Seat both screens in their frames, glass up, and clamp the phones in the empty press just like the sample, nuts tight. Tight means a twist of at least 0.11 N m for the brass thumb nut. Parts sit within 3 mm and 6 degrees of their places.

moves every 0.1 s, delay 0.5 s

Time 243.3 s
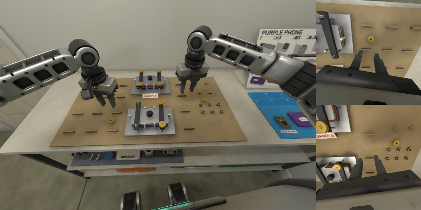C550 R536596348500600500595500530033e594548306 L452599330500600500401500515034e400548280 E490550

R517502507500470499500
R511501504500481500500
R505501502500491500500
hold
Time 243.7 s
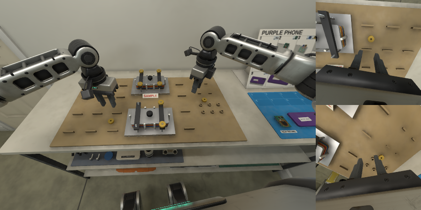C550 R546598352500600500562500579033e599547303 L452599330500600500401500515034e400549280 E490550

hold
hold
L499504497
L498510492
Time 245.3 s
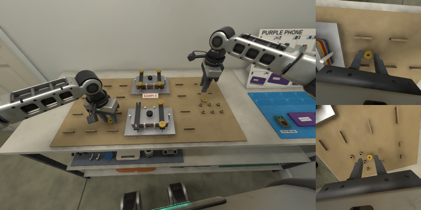C550 R556599356500600500508500600033e602546301 L450618323500600501401500514034e396556274 E490550

hold
hold
hold
L500500500
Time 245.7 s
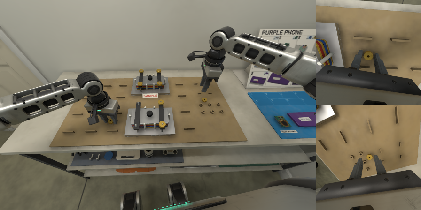C550 R555599356500600500508500600033e602546301 L450619323500600501401500514034e397557274 E490550

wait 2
L500493500
L500484500
L500471500
L501460499
L506458497499495501500
L512463495499487501500
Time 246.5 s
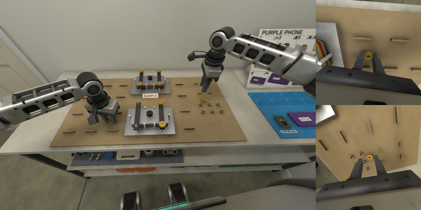C550 R555599356500600500508500600033e602546301 L450619323500600501401500514024e397557274 E490550

L520477491500474500500e508493510
L527490488500462499500e510498510
L531497486500458500500e515505512
L533498486500457500500e518507513
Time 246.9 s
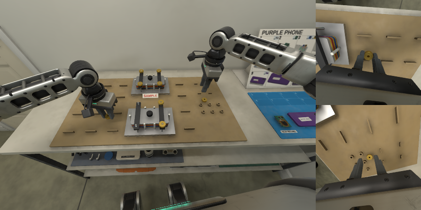C550 R555599356500600500508500600033e602546301 L450607322500600501401500514024e395552274 E490550

L533499486500457500500
L532499485500457499500
L531499486500459499500e519505511
L527500488500463500500e518496512
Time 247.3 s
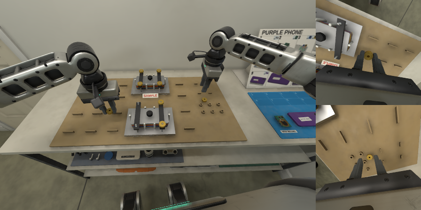C550 R555599356500600500508500600033e602546301 L458596319500600500403500476024e399549279 E490550

R500500500 L519504492500475500500e512497508
L510507496500487499500
L504507498
L501505499500498500500
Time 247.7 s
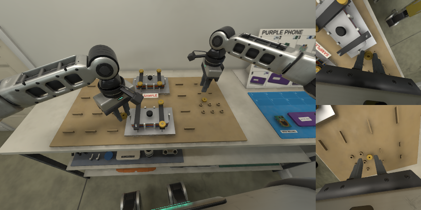C550 R555599356500600500508500600033e602546301 L473596312500600500437500422024e407552284 E490550

L500503500
hold
hold
hold
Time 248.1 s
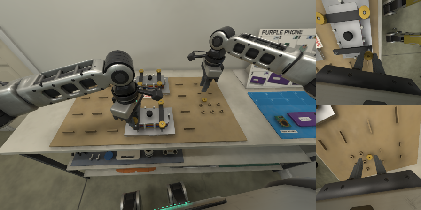C550 R555599356500600500508500600033e602546301 L481597309500600500470500405024e413552288 E490550

hold
hold
hold
hold
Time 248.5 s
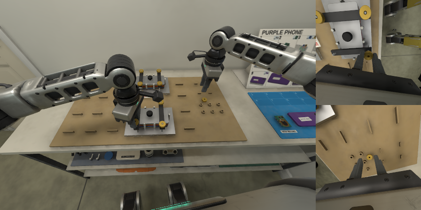C550 R555599356500600500508500600033e602546301 L481599308500600500473500404024e413553287 E490550

L501500500
L501502500500501500500
L500504500
L500505500
L500506500
L500506500
L500505500
L500505500
L500505500
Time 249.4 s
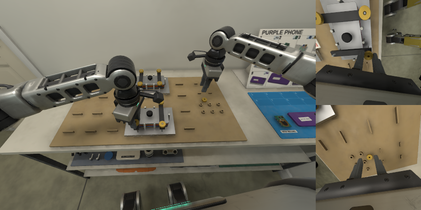C550 R555599356500600500508500600033e602546301 L482600308500600500473500404024e413554287 E490550

L500504500
hold
hold
L500500500
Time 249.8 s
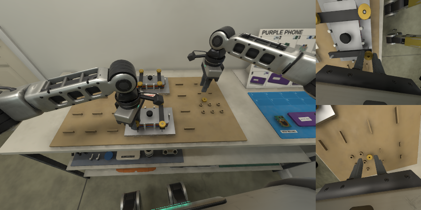C550 R555599356500600500508500600033e602546301 L482602308500600500473500404024e413555287 E490550

hold
hold
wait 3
L500500500500523500504
L500500500500546500500
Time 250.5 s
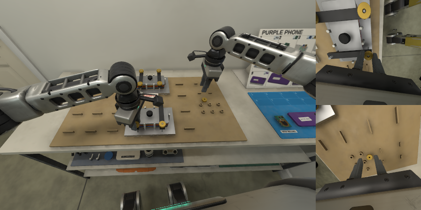C550 R555599356500600500508500600033e602546301 L482603308500600500473500404024e413555287 E490550

L500500500500554500500
L500500500500554500500
L500500500500554500500e498490502
L500500500500555500500
L500500500500555500500
L500500500500555500500
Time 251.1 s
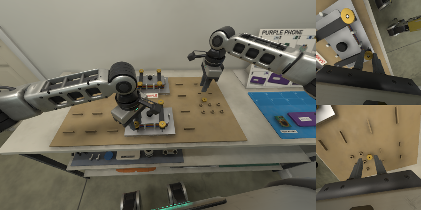C550 R555599356500600500508500600033e602546301 L482603308500600500434500425024e413554287 E490550

L500500500500554500500e500491502
L500500500500554500500
L500500500500555500500
L500500500500555500500
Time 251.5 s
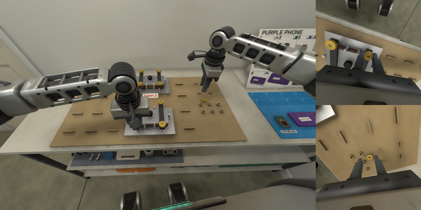C550 R555599356500600500508500600033e602546301 L482603308500600500400500499024e412551288 E490550

L500500500500555501500
L500500500500554500500e501492502
L500500500500554500500
L500500500500555500500
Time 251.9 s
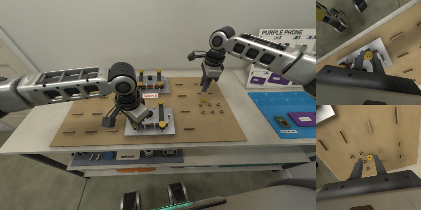C550 R555599356500600500508500600033e602546301 L482603308500600500432500573024e412547289 E490550

L500500500500555500500
L500500500500555500500
L500500500500555500500e500493501
L500500500500554500500
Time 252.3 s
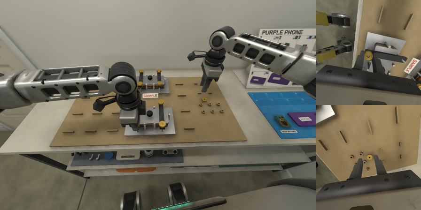C550 R555599356500600500508500600033e602546301 L482603308500600500509500600024e412544289 E490550

L500500500500554500500
L500500500500555500500
L500501500500555500500e500492501
L500501500500555500500
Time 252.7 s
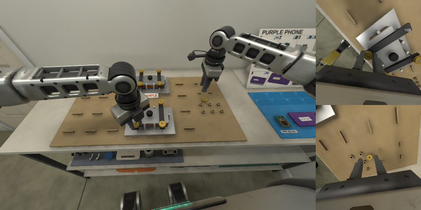C550 R555599356500600500508500600033e602546301 L482603308500600500573500568024e412543289 E490550

L500501500500555500500
L500501500500551500500
L500501500500531500500
L500501500500511500514
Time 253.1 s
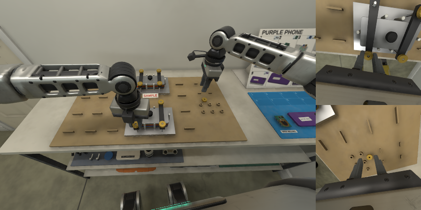C550 R555599356500600500508500600033e602546301 L482603308500600500598500481024e412540290 E490550

L500501500500502500510
hold
hold
L500499500500496500500
